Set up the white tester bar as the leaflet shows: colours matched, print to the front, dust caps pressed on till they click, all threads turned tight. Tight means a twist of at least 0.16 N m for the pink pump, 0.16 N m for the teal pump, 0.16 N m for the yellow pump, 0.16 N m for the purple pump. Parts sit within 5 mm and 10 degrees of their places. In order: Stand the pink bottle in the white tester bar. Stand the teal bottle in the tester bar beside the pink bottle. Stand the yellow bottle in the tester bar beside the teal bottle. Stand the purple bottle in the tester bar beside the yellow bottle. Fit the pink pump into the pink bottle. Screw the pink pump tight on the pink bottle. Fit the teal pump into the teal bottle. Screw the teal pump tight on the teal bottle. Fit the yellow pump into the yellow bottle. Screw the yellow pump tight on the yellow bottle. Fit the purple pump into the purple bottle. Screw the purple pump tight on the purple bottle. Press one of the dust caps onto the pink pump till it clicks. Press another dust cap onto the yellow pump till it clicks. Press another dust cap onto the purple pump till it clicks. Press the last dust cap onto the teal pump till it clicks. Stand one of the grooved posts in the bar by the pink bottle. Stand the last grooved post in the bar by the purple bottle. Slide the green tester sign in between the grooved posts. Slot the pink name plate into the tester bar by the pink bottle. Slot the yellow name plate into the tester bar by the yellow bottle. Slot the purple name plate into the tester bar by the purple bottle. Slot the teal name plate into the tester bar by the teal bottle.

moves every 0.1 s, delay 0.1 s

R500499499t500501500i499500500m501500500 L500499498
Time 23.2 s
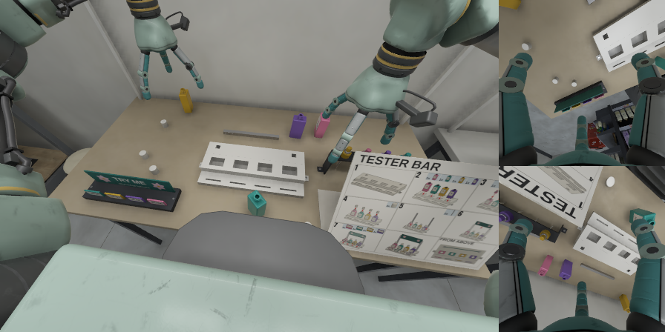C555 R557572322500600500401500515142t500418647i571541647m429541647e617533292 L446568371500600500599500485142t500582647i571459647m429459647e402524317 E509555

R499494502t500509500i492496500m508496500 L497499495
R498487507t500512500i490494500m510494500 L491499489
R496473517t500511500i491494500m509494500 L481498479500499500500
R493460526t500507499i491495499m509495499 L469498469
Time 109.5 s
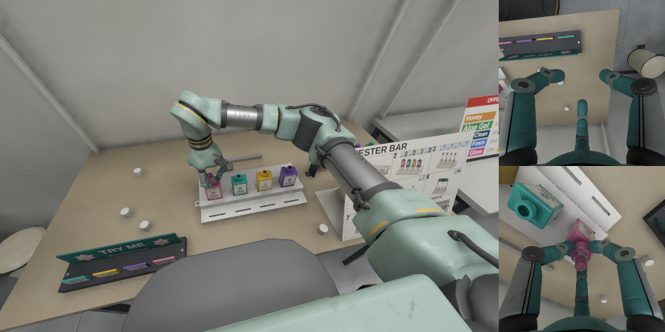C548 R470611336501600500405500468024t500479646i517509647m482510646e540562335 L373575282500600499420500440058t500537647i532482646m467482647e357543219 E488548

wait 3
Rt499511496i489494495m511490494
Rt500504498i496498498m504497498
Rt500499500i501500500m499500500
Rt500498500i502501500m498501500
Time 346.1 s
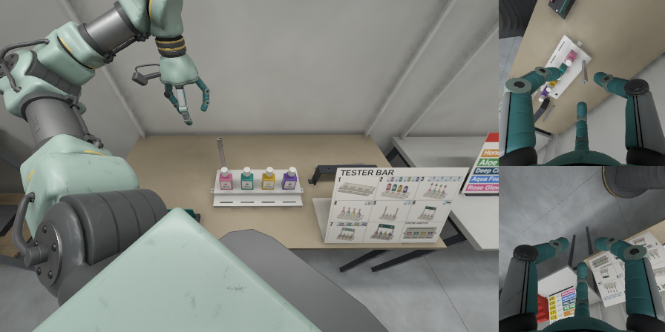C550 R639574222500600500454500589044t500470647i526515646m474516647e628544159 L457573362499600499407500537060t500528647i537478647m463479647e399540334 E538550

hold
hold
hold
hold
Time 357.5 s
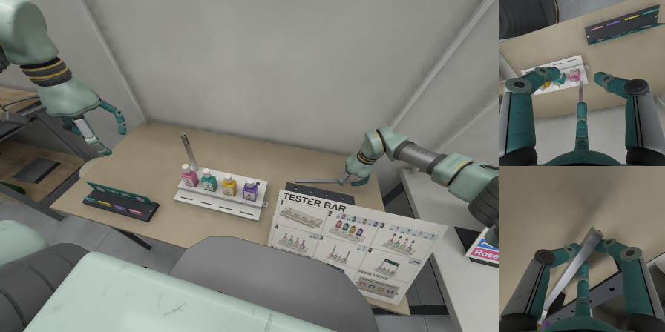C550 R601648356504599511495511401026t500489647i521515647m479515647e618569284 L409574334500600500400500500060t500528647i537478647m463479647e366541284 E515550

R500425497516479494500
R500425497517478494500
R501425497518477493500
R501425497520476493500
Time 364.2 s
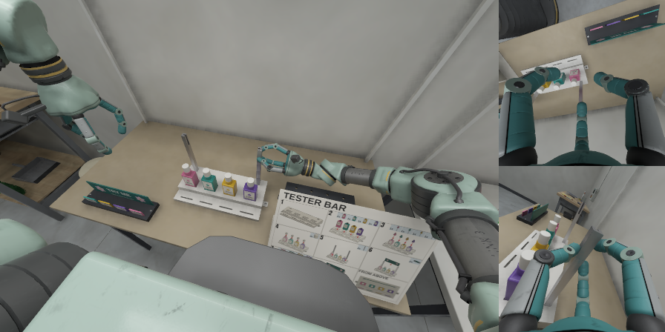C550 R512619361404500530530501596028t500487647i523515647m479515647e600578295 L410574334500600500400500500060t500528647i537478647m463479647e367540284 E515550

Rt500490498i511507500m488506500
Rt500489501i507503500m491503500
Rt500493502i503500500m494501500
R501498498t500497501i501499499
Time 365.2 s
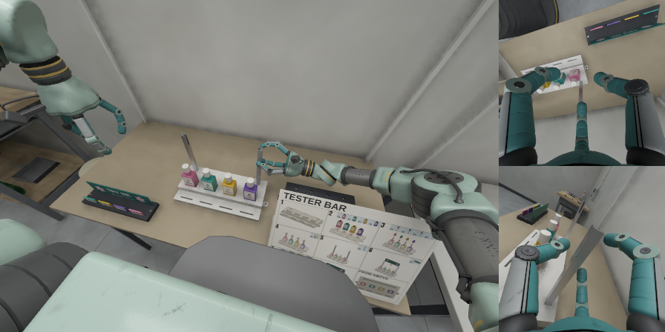C550 R512620360404500530530502595061t500472647i538522646m462522647e600578294 L410574334500600500400500500060t500528647i537478647m463479647e367540284 E515550

E562500
E583500
E583500
E561500
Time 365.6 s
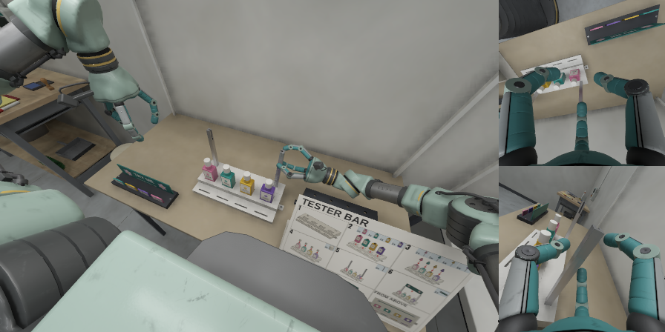C550 R538620356412500548548502588061t500472647i538522646m462522647e611578274 L432574350500600500402500519060t500528647i537478647m463479647e380540309 E526550

hold
hold
hold
hold
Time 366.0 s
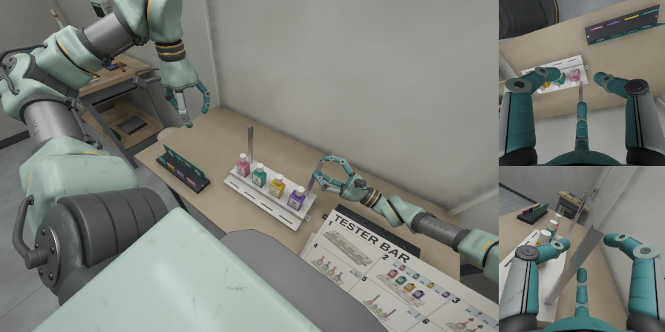C550 R563620345424500565565502576061t500472647i538522646m462522647e617578250 L458574361500600500408500539060t500528647i537478647m463479647e399540332 E538550

hold
hold
R504499495 L495504502500503500500t500497500i498502500m502501500
R509498490 L489512507500507500500t500495500i491506500m510506500
R515493485 L480524514500516500500t500495500i490506500m511506500
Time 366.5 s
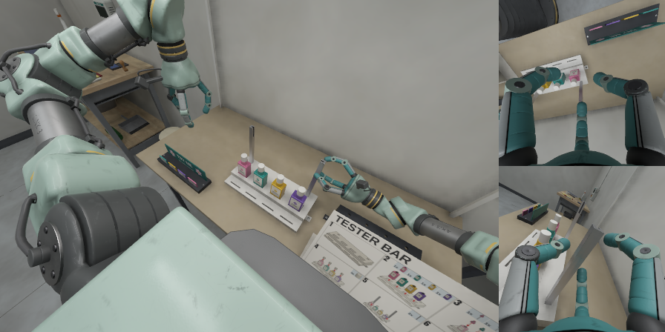C550 R564620344424500565565502576061t500472647i538522646m462522647e618578249 L458575362500600500409500542058t500527647i536479647m464479647e399540333 E538550

R518485482500501501500 L472534520500524500500i489506500m511506500
R514470486497504501500 L465541525500534499500i490506500m510506500
R507455492492507501500 L462545527500541499500t500496498i495503498m505503498
R501438497486511501500 L462545527500545499500t500501500i497501500m503502500
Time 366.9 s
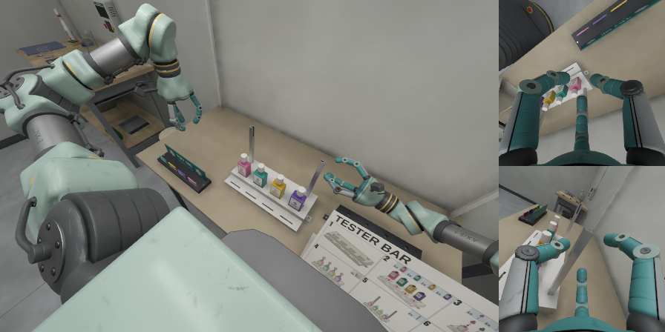C550 R570613340426501568568504573061t500472647i538522646m462522647e623574243 L447588371501600499428502569035t500523647i523487647m477487647e395548329 E538550

R500432497483514501500 L464543526501546500500t500498499i496502498m504503498
R499436497483515501500 L469536522501541500500t500493497i489506496m511506496
R499447496485514502500 L475529518501534500500t500499500i499501500m501501500
R498455497486514502500 L479524515501529500500t500496499i495503498m505503498
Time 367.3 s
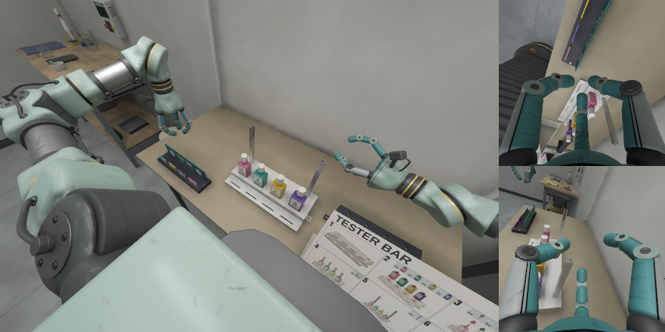C550 R570591340439515578579519558061t500472647i538522646m462522647e631555234 L435604380501600498475503597020t500518644i516491644m484491644e392553326 E538550

R498458496487514503500 L481523515500528500500t500506503i504498503m496497503
R500458494487515503500e502516491 L481524514500527500500t500505502
R503457492487516504500e501499497 L481525514500527500500
R504456491488518504500 L482527512501526500500
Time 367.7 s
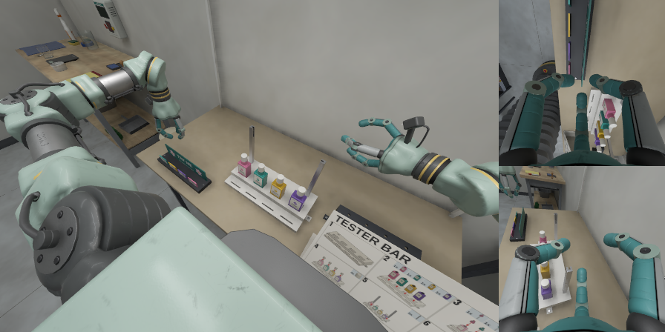C550 R570576339453527584587530539061t500472647i538522646m462522647e633558228 L427614386500600497510503599028t500522647i519489646m481489647e392553326 E538550

R505460487488520505500 L484532510501526500500m499500500
R507462483489520506500 L488534507501525500500
R510466479489520506500 L493537504500523500500
R513472474490521507500 L497542501500522500500
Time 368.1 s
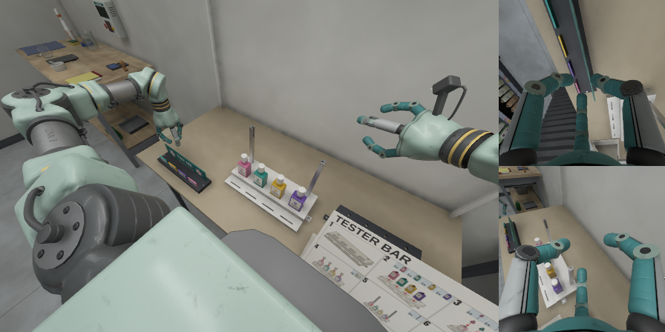C550 R573561334472538588591540511061t500472647i538522646m462522647e633551228 L422627390499600497542503591029t500523647i519489647m480489647e394553328 E538550

R515476470490523507500 L499545499501520501500
R518480466490525508500 L500538499501514500500
R519484463490527509500 L500526498
R521489459491529511500 L500512498
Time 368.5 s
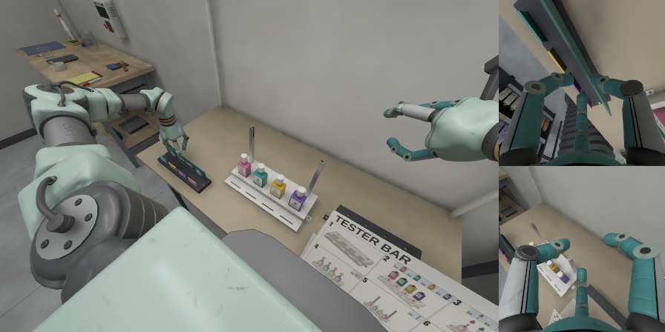C550 R579553324495548588585548479061t500472647i538522646m462522647e633539225 L421642391498600497562504579029t500523647i519489647m480489647e398553333 E538550

R522493455492532513500e497468486
R524496453493534514500 Le502504502
R524498453494536514500
R524499455495536515500
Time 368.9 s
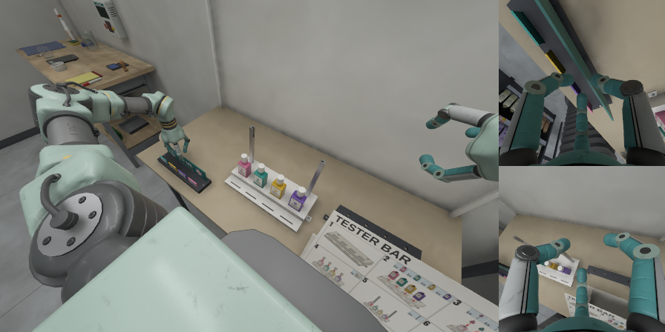C550 R589551308520557580560557444061t500472647i538522646m462522647e633528219 L421645391499600497562503579029t500523647i519489647m480489647e399553334 E538550

R524499456496536515500
R525499456497536516500
R525499456498536516500
R525499456500535517500
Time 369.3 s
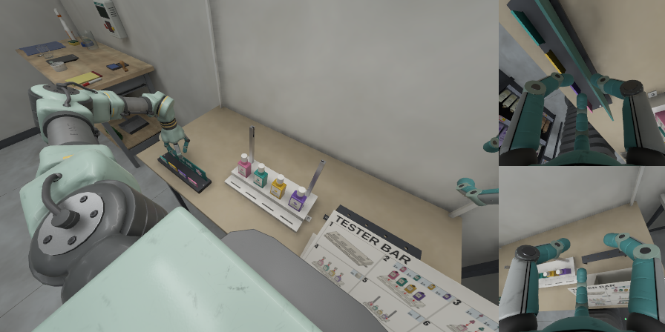C550 R597551293539565565523562425061t500472647i538522646m462522647e631520215 L421645391498600497562503579029t500523647i519489647m480489647e399554334 E538550

R525499455501535517500
R525499455501535517500
R526499455501535517500
R526499455501535518500
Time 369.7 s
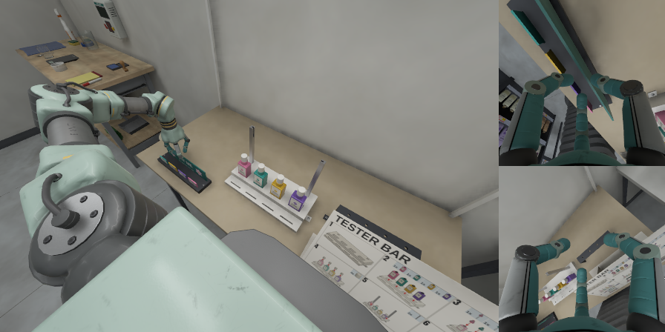C550 R608551275549575543469562428061t500472647i538522646m462522647e631518206 L421645391498600497562503579029t500523647i519489647m480489647e399554334 E538550

R527499453502534518500 L500499499
R528498451502534518500e500506456
R530498449502534519500e498509453
R531498448502534519500e496511452
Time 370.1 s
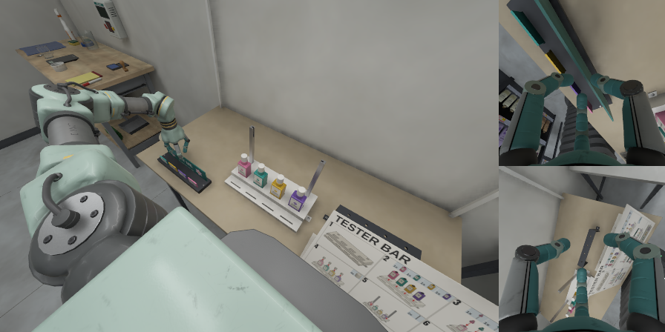C550 R618552257545586524428551453061t500472647i538522646m462522647e632520191 L421645391498600497562503579029t500523647i519489647m480489647e399554334 E538550

R533498446501533519500e493512450
R534499443500532519500e489511449
R534499442500530519500e487511452
R531503447500526517500e488512460 Le501503501
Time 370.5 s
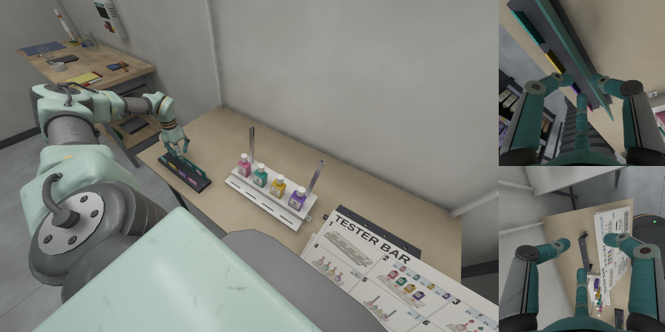C550 R630552237529595509405529490061t500472647i538522646m462522647e629524172 L421645391498600497562503579029t500523647i519489647m480489647e399554334 E538550

R526509456499521514500e491514470
R519520468498516511500e495517480
R513530479498514510500
R508540488498513509500
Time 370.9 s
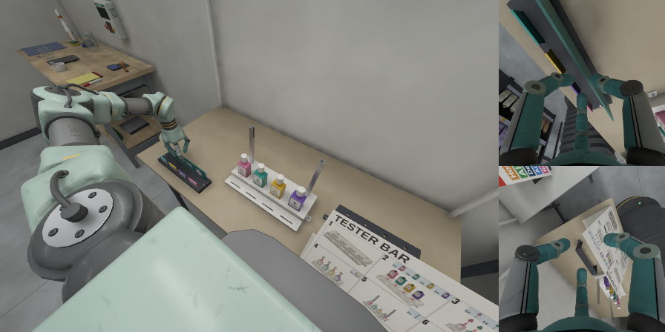C550 R638557222512599503402511515061t500472647i538522646m462522647e626531159 L421645392498600497562503579029t500523647i519489647m480489647e399554334 E538550

R504545494498513509500
R501539497498510507500
R500527499499507505500
R499513499
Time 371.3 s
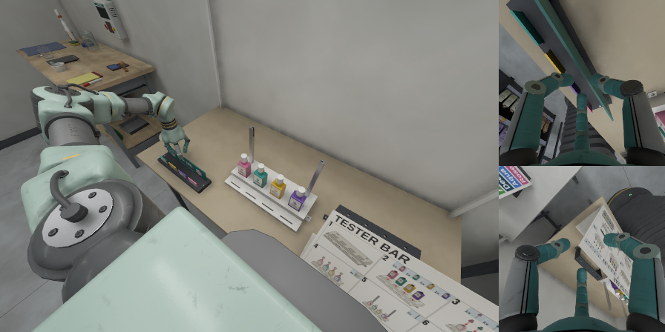C550 R639571220502600500404502529061t500472647i538522646m462522647e626539156 L421645391498600497562503579029t500523647i519489647m480489647e399554334 E538550

hold
hold
hold
hold
hold
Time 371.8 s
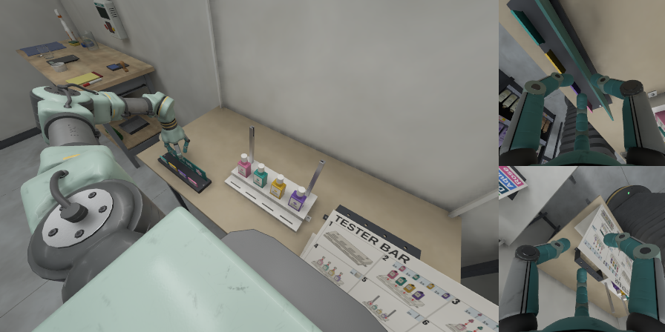C550 R639574220500600499405500531061t500472647i538522646m462522647e626541156 L421645391498600497562503579029t500523647i519489647m480489647e399554334 E538550

hold
L501498499
hold
L501498499
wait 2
L501504499
L501511500
L501518500
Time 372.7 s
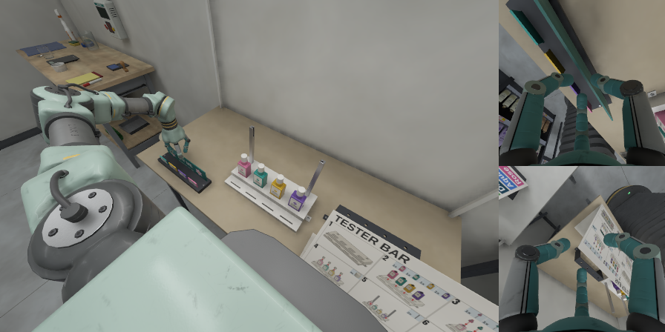C550 R639574220500600499405500531061t500472647i538522646m462522647e626541156 L422645392498600497562503579029t500523647i519489647m480489647e399555334 E538550

L500521500
L499519499
L500513499
L500506499
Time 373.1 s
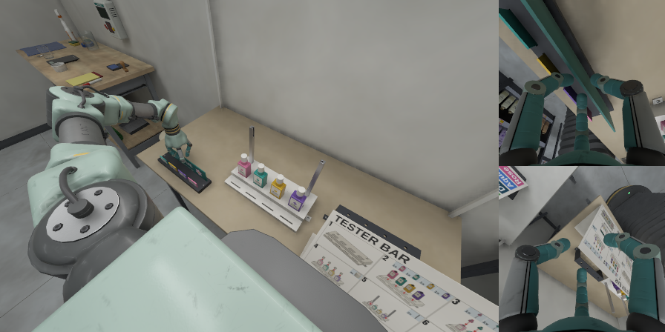C550 R639574220500600499405500531061t500472647i538522646m462522647e626541156 L422652392498600497562504579029t500523647i519489647m480489647e403556337 E538550

hold
L500499498
L500498498500500501500
hold
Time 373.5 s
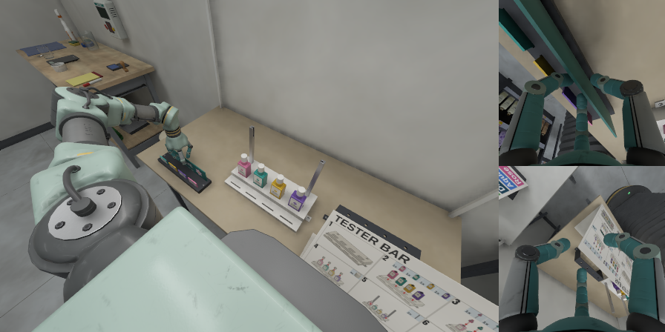C550 R639574220500600499405500531061t500472647i538522646m462522647e626541156 L422655392498600497562503579029t500523647i519489647m480489647e403557338 E538550

hold
Lt500495500i496502500m504502500
Lt500494500i495503500m505503500
Lt500494500i495503500m505503500
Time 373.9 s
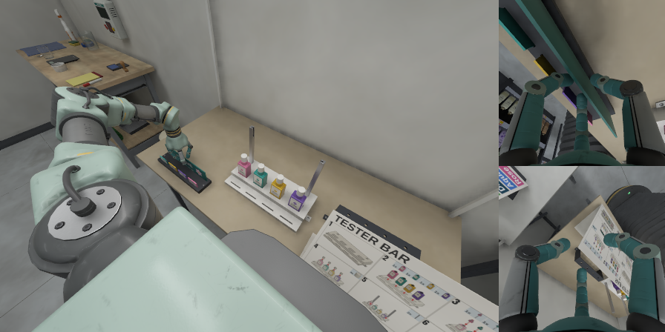C550 R639574220500600499405500531061t500472647i538522646m462522647e626541156 L422655392497600497562504579028t500522647i519489647m481489647e403557338 E538550

Lt500494500i495503500m505503500
Lt500494500i495503500m505503500
Lt500494500i495503500m505503500
Lt500494500i495503500m505503500
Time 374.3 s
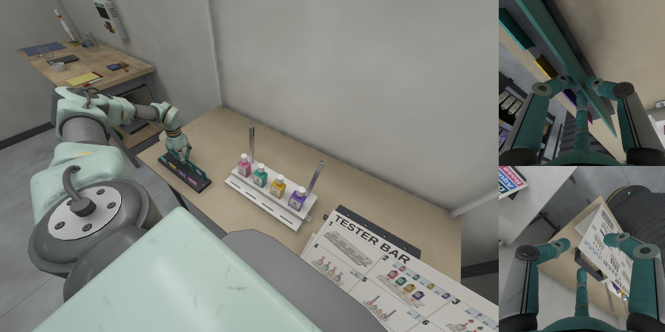C550 R639574220500600499405500531061t500472647i538522646m462522647e626541156 L422655392498600497562504579013t500514647i513493647m487493647e403557338 E538550

Lt500499499i494503499m506503499
Lt500500499i499501499m506504499
Lt500497499i498502499m503502499
Lt500485494i487509492m512508492
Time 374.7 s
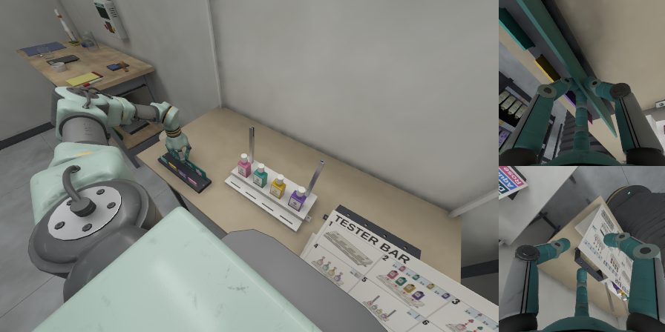C550 R639574220500600499405500531061t500472647i538522646m462522647e626541156 L422655392498600497562504579005t500512647i508494647m492495647e403557338 E538550

Lt500476487i475515481m524515480
L499498499t500471481i469519471m531519470
L500492499t500473481m530519471
L500484499m529519472
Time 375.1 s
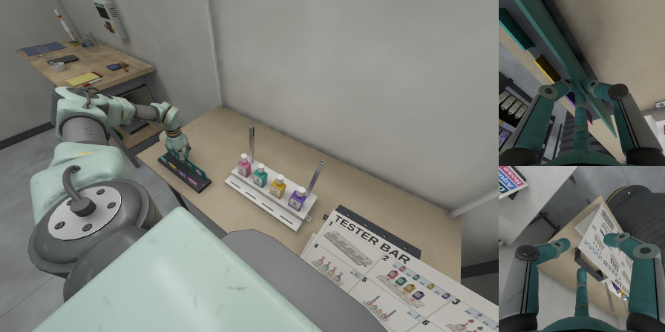C550 R639574220500600499405500531061t500472647i538522646m462522647e626541156 L422655392498600497562504579000t500509647i505495646m495495646e403557338 E538550

L500468499
L499453498
L500439498
L500431499
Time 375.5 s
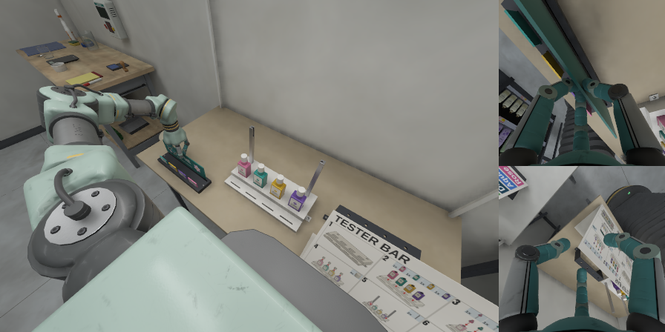C550 R639574220500600499405500531061t500472647i538522646m462522647e626541156 L422645392498600497562504579000t500508646i505495646m495495646e399555334 E538550

L500427499
L500427499500500500500
L502430498
L504434498
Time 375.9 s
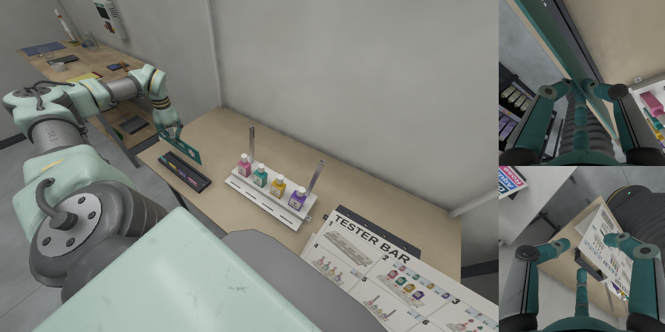C550 R639574220500600499405500531061t500472647i538522646m462522647e626541156 L422620392498600498562503579000t500508646i505495646m495495646e394552329 E538550

L509441497
L513449497500501500500
L518457496
L522464495
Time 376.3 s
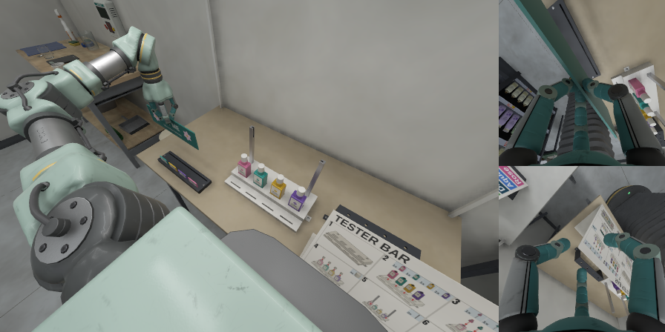C550 R639574220500600499405500531061t500472647i538522646m462522647e626541156 L424597391498600498562502579000t500508646i505495646m495495646e395550330 E538550

L527470493
L533474492
L537479491e515487512
L541484490e516485512
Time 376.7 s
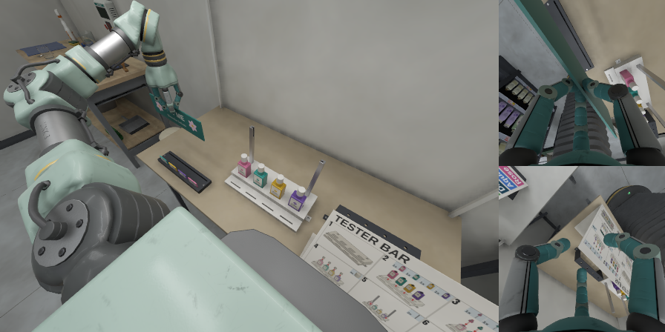C550 R639574220500600499405500531061t500472647i538522646m462522647e626541156 L434586389498600499562502578000t500508646i505495646m495495646e398547333 E538550

L546489489500500499500
L551493488
L559496487
L565498486
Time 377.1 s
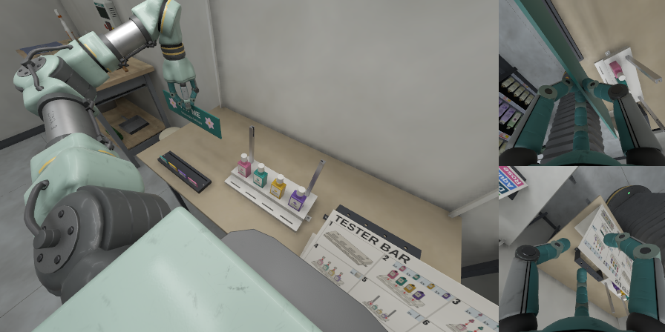C550 R639574220500600499405500531061t500472647i538522646m462522647e626540156 L451581386498600499562502578000t500508646i505495646m495495646e404542338 E538550

L569498485
L571498484
L571498484501500499500
L570499484
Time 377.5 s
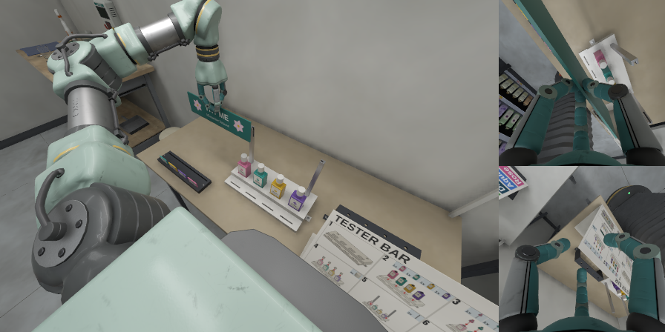C550 R639574220500600499405500531061t500472647i538522646m462522647e626540156 L476581381498600498562502578000t500508646i505495646m495495646e418538346 E538550

R499499498 L569499484
L569499484
L570498484
L569499485
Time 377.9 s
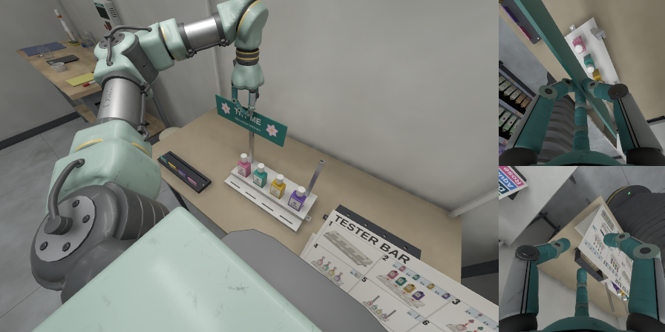C550 R639574220500600499405500531061t500472647i538522646m462522647e625541156 L502581375498600499562502578000t500508646i505495646m495495646e437536354 E538550

L563499487
L553500488
L535507491
L519515495
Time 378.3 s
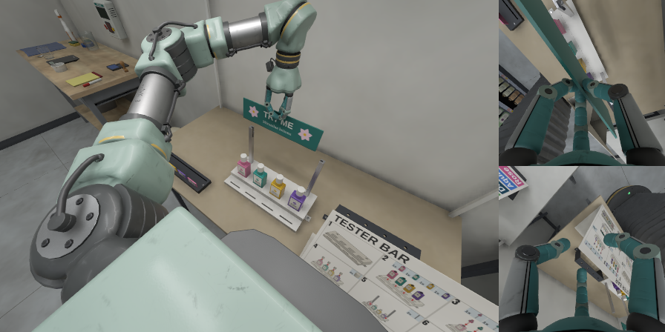C550 R639574220500600499405500531061t500472647i538522646m462522647e625541156 L526581371498600499562502578000t500508646i505495646m495495646e458535357 E538550

L505521498
L500520500
L497514500
L498506500501500499500
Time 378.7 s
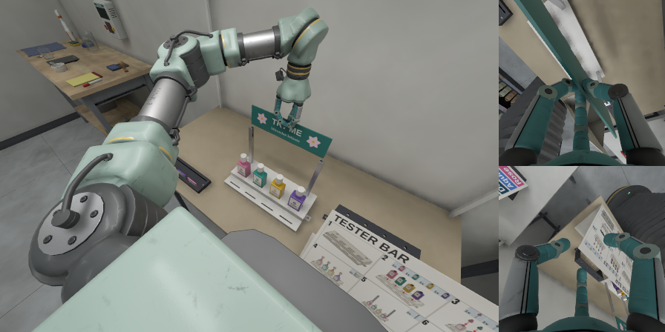C550 R639574220500600500405500531061t500472647i538522646m462522647e625541156 L531588369499600499562501578000t500508646i505495646m495495646e463539358 E538550

hold
hold
hold
hold
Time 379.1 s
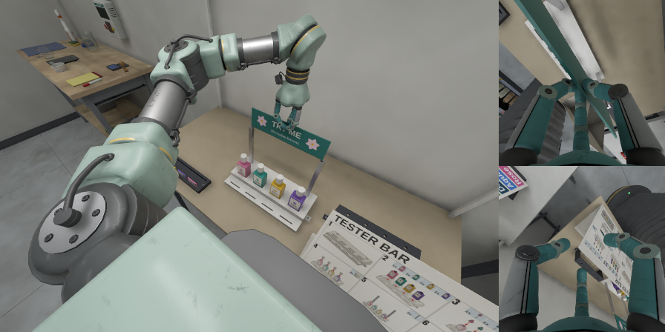C550 R639574220500600500405500531061t500472647i538522646m462522647e625541156 L531590369499600500562500578000t500508646i505495646m495495646e462541358 E538550

hold
L497499500
hold
L497499500
hold
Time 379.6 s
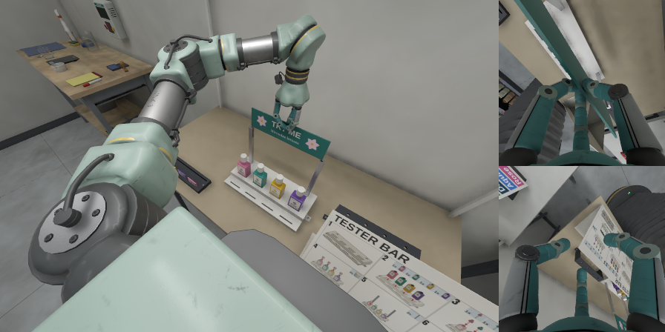C550 R639574220500600500405500531061t500472647i538522646m462522647e625541156 L531590370499600500562500578000t500508646i505495646m495495646e462541358 E538550

hold
hold
L499500500
L500501501501499499500
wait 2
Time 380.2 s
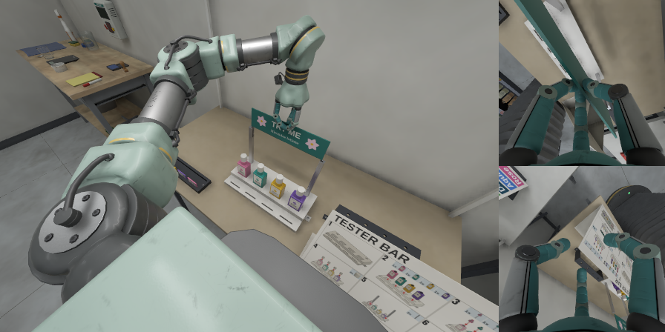C550 R639574220500600500405500531061t500472647i538522646m462522647e625541156 L531590370500600500562500579000t500508646i505495646m495495646e462541358 E538550

hold
L498500499500501499500
L498502499501501499500
L498503499
L499504500
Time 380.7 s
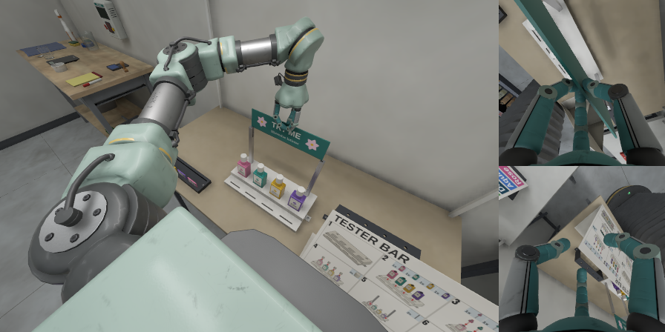C550 R639574220500600500405500531061t500472647i538522646m462522647e625541156 L531591370501600501562498578000t500508646i505495646m495495646e462542358 E538550

L499504500
L499504500
hold
hold
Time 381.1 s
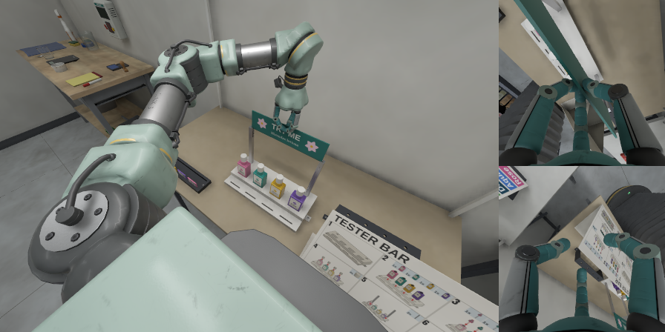C550 R639574220500600500405500531061t500472647i538522646m462522647e625541156 L532593370501600502562498578000t500508646i505495646m495495646e462543358 E538550

hold
L498504499
L498510499
L498516500
L498517500
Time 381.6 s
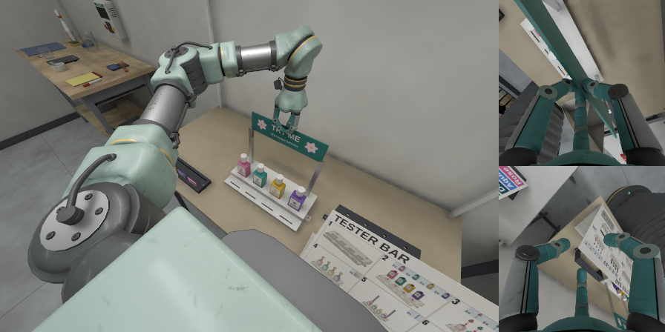C550 R639574220500600500405500531061t500472647i538522646m462522647e625541156 L532595370501600502562498578000t500508646i505495646m495495646e461544358 E538550

L498518500
L498517499
L499514499
L499510499
